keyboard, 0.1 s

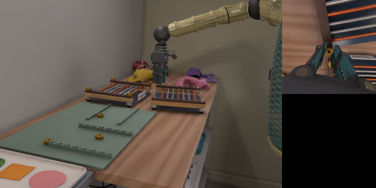R 107 282 1445, 0 100 0, -55 0 -84, 22. Base. Camera 366, 1 24 97, 100 -5 0

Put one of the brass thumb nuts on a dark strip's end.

> f3 x8
